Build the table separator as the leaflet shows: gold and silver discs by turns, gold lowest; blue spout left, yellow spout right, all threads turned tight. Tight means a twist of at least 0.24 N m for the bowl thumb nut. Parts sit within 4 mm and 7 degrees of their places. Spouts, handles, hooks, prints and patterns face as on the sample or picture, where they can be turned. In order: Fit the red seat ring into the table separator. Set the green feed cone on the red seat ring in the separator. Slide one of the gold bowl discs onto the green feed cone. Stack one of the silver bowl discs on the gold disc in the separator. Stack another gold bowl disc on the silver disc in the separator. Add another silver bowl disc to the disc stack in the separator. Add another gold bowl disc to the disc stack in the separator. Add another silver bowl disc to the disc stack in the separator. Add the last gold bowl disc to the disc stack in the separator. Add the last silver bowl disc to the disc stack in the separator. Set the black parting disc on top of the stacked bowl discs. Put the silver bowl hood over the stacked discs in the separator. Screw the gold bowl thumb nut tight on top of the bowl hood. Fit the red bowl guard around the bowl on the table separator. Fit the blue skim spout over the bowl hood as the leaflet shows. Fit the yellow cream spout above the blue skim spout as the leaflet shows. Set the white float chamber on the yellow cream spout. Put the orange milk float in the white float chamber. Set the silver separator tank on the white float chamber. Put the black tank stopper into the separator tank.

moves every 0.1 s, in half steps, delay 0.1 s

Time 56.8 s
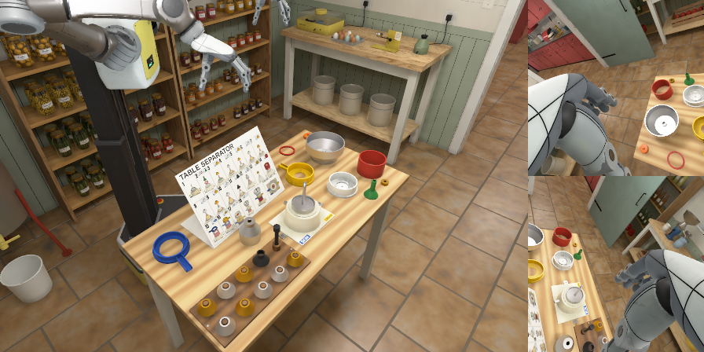C539 R471598474500600500600500501104t509490633i525612635m507613635r489613631e357542462 L507589597500600500400500500104t509510633i525388635m507387635r489387631e463559684

R498490504
hold
hold
hold
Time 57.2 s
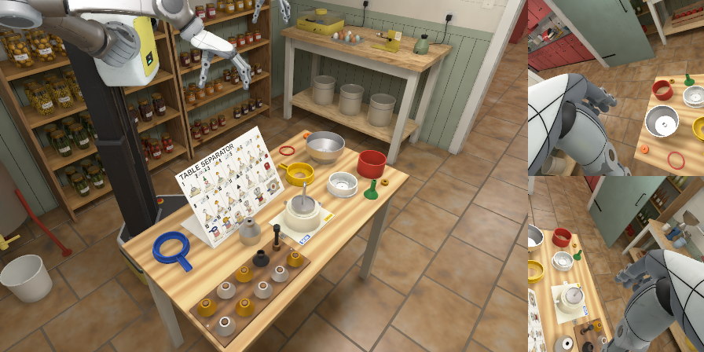C539 R471597474500600500600500501104t509490633i525612635m507613635r489613631e357541462 L507589597500600500400500500104t509510633i525388635m506387635r489387631e463558684

hold
hold
B504501494
B511502484
B519503473
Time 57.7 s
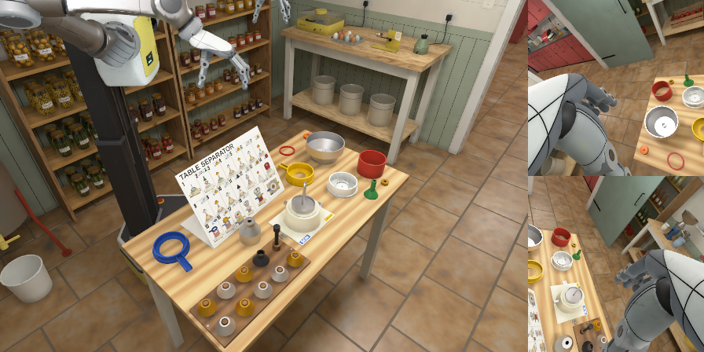C539 R469596472500600500600500498104t509490633i525612635m507613635r489613631e357541462 L508588595500600500400500502104t509510633i525388635m506387635r489387631e467558682

B526503463
B532504453
B539505444
B544505436
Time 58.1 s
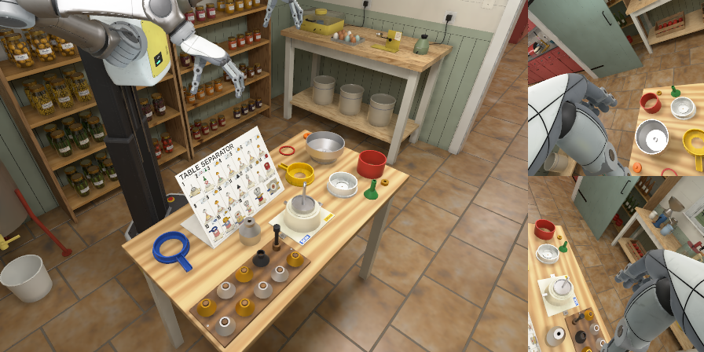C539 R466597458500600500599500485104t509490633i525612635m507613635r489613631e352541464 L521589574500600500401500515104t509510633i525388635m506387635r489387631e491558666

B548505430
B551506426
B553506423
R498498501 B553505421
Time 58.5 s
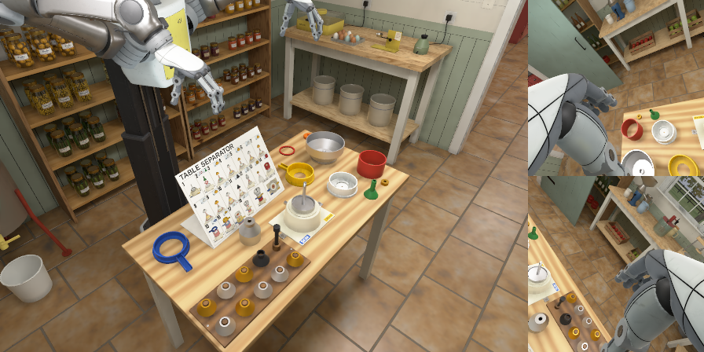C539 R453597439500600500593500463104t509490633i525612635m507613635r489613631e343541470 L533589540500600500407500537104t509510633i525388635m506387635r489387631e524558636

B553505422
B552505425
B549505429
B545505434
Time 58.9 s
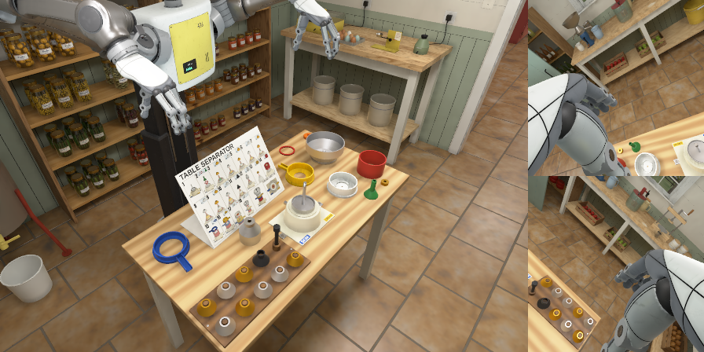C539 R437597421500600500582500443104t509490633i525612635m507613635r489613631e336541477 L537589501500600501418500557104t509510633i525388635m506387635r489387631e550558597

B541505440
B535505449
B528504458
B521503468
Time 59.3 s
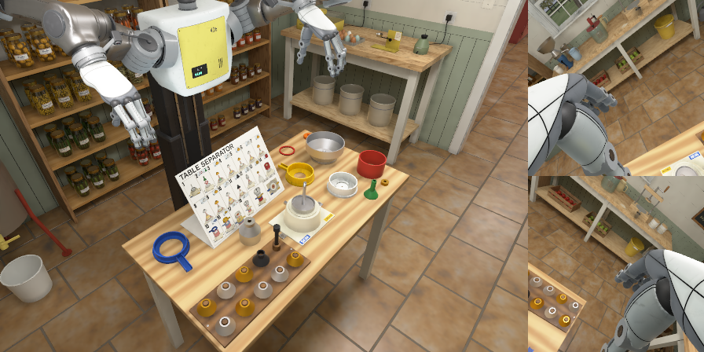C539 R423597411500600500572500431104t509490633i525612635m507613635r489613631e333541483 L535589475500600501428500569104t509510633i525388635m506387635r489387631e563558568

B514502479
B507501491
hold
hold
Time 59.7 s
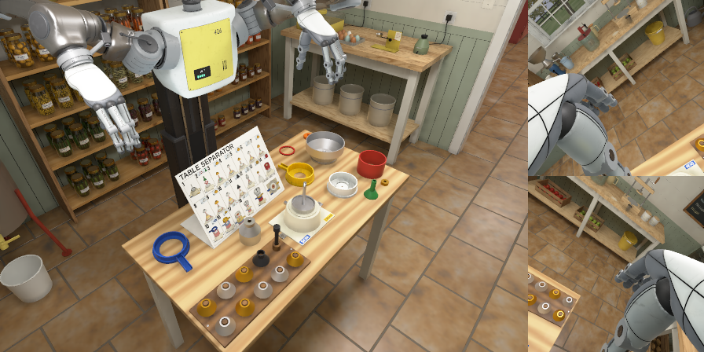C539 R419597410500600500569500428104t509490633i525612635m507613635r489613631e332541485 L533589469500600500431500572104t509510633i525388635m506387635r489387631e566558560

hold
hold
hold
B498498500
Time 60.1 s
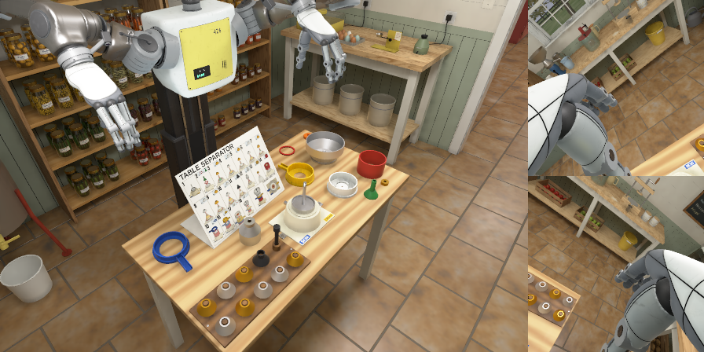C539 R419597410500600500569500428104t509490633i525612635m507613635r489613631e332541484 L533589469500600500431500572104t509510633i525388635m507387635r489387631e565558560

B490492502
B478483505
B467474507
B460469508
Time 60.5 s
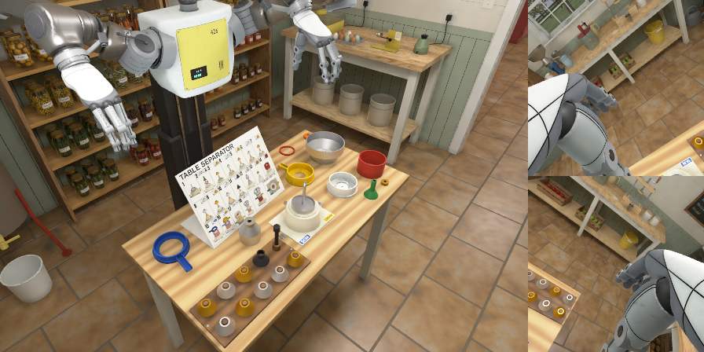C539 R412597411499600500570501429104t509490633i525612635m507613635r489613631e322540485 L526589472499600500430499571104t509510633i525388635m506387635r489387631e555558563

B459468508
B464471507
B474479505
B486489503
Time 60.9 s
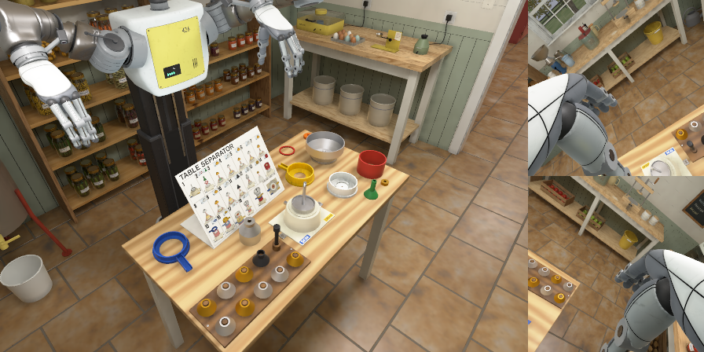C539 R392597414501600500572499430104t509490633i525612635m507613635r489613631e305541484 L504587476501600500429501570104t509510633i525388635m507387635r489387631e536558568

hold
hold
hold
L489494505
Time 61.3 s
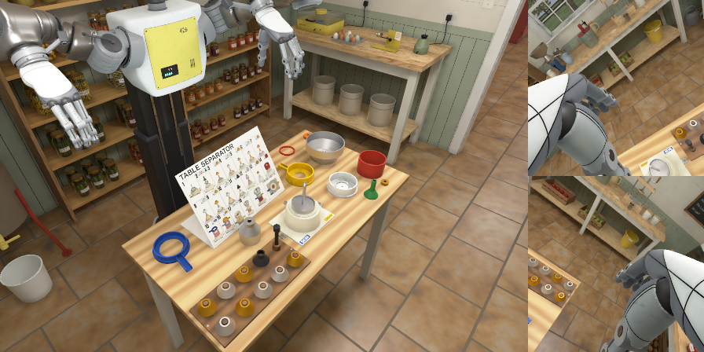C539 R396597414499600500572501431104t509490633i525612635m507613635r489613631e305541484 L508589477499600500428499570104t509510633i525388635m506387635r489387631e535558569

hold
hold
hold
hold
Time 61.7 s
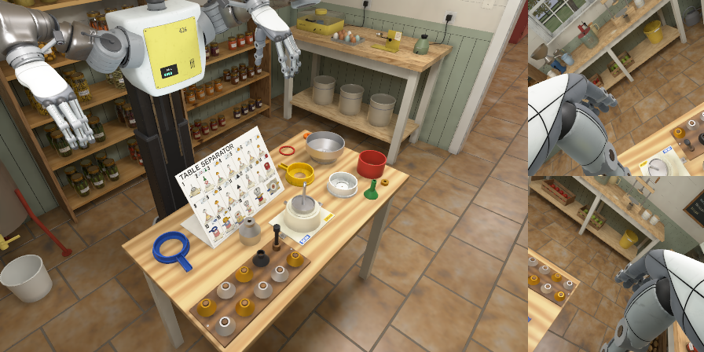C539 R393597414500600500572500430104t509490633i525612635m507613635r489613631e304541485 L504588477500600500428500570104t509510633i525388635m507387635r489387631e535558569

hold
hold
hold
L494496505r499511501
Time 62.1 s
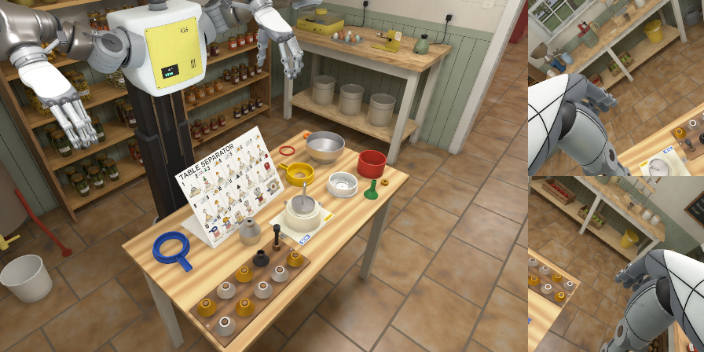C539 R394597414500600500572500430104t509490633i525612635m507613635r489613631e304541485 L506589477500600500428500570104t509510633i525388635m506387635r489387631e535558569

Lr499545493
Li501500500r500563468
Lr501554444
Lr502525450
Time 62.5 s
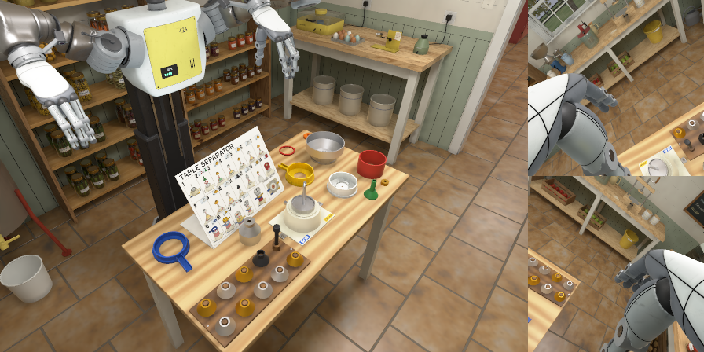C539 R394597413500600500572500430104t509490633i525612635m507613635r489613631e304541484 L505588477500600500428500570104t509510633i526388635m506387635r488452600e535558569

hold
hold
L499498506t500498501i500501500r500500497
L504506512t501494501i500504501m500504500
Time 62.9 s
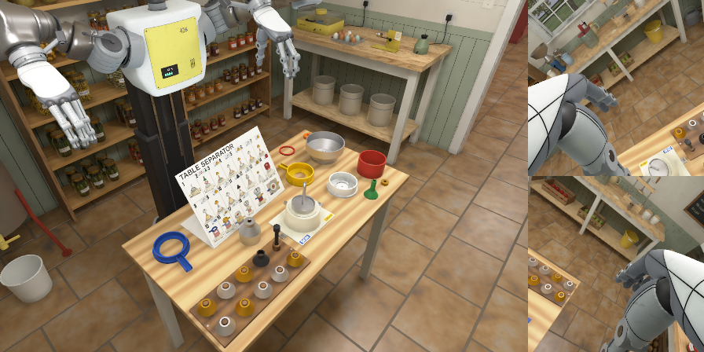C539 R394597414500600500572500430104t509490633i525612635m507613635r489613631e304541485 L506588477500600500428500570104t509510633i526388635m506387635r489457572e535558569

L514516522i500506501m500507500
L529532541t501492500i500506500m500510500
L542546558t501494500m500505500
L548556569i500503499m500504500
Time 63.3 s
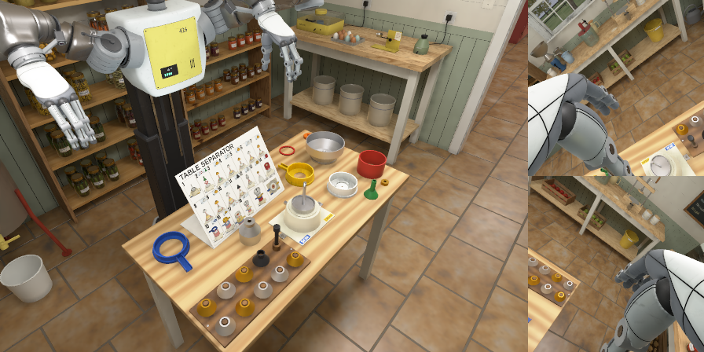C539 R394597413500600500572500430104t509490633i525612635m507613635r489613631e304541485 L511595484500600500428500570088t510500635i526396636m506397635r489457571e540563577

L548560574t500501499i500503500
L548562574t499500500i500502500
L549564571e528538583
L549564571t500499500e521534584
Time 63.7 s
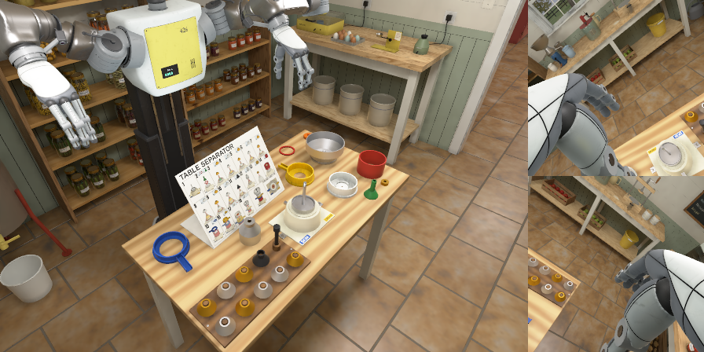C539 R394597414500600500572500430104t509490633i525612635m507613635r489613631e304541485 L522609500500600500428500570086t510500634i526398635m506398635r489457571e548572595

L550562573
L551562574
L551562574
L550562573
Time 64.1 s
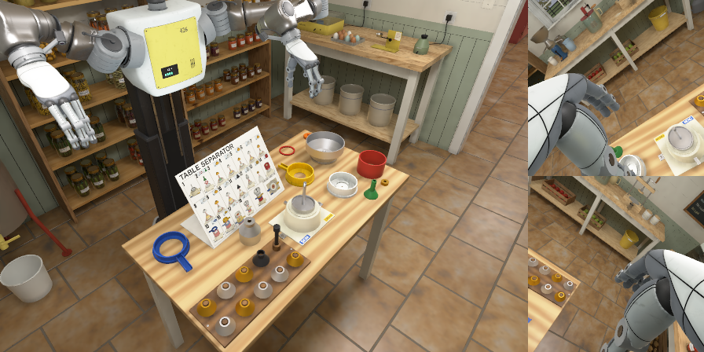C539 R394597414500600500572500430104t509490633i525612635m507613635r489613631e304541484 L533623515500600500428500570085t510500634i526398635m506398635r489457571e550580616

L549562571
L550562573
L550562573e484512588
L548564574
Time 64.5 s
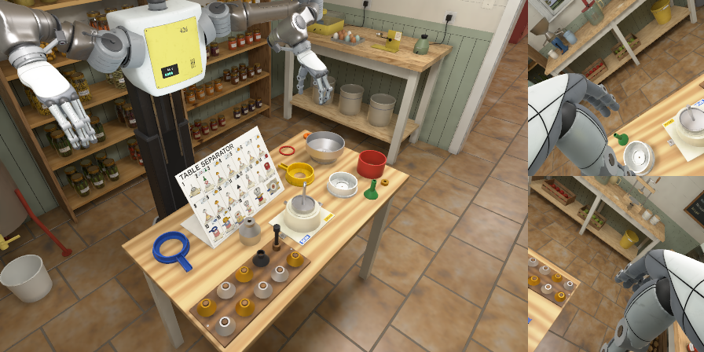C539 R394597414500600500572500430104t509490633i525612635m507613635r489613631e304541484 L544637530500600500428500570085t510500634i526398635m506398635r489457571e548584636

L548564574
L549562571
L547562572
L543564573
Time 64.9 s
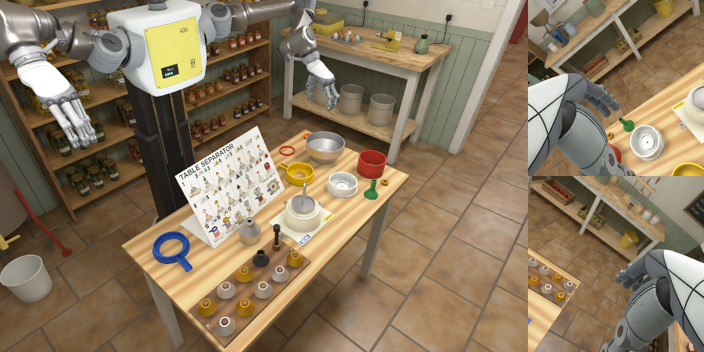C539 R394597414500600500572500430104t509490633i525612635m507613635r489613631e304541484 L554651546500600500428500570085t510500634i526398635m506398635r489457571e542586652

L537568575
L523570577
L512572578
L498574576
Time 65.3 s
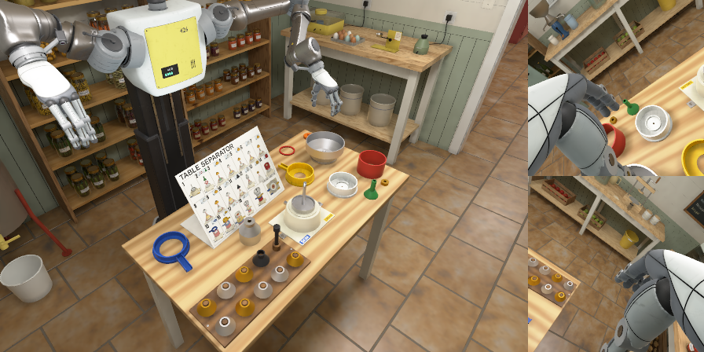C539 R394597414500600500572500430104t509490633i525612635m507613635r489613631e304541484 L560667562500600500428500570085t510500634i526398635m506398635r489457571e536586664

L485574575
L470572571e479506532
L458570568e481508528
L448568565
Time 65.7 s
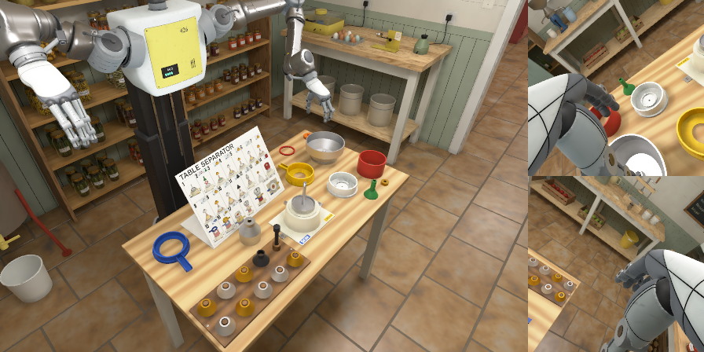C539 R394597414500600500572500430104t509490633i525612635m507613635r489613631e304541484 L554683577500600500428500570085t510500634i526398635m506398635r489457571e531588672

L443566561
L439568556
L438570554
L443574551
